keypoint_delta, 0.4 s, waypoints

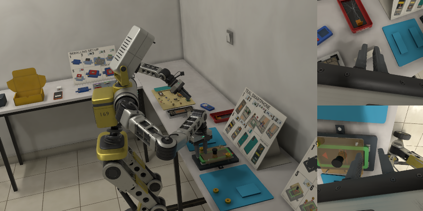R 118 964 1474, 0 100 1, -86 0 -50, 36. L 100 887 2001, 66 70 -27, -38 0 -93, 14. Base. Camera 1835, -4 42 91, 99 10 0

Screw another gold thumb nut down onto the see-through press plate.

R545500343481501518517500480 L500500500 B500500500
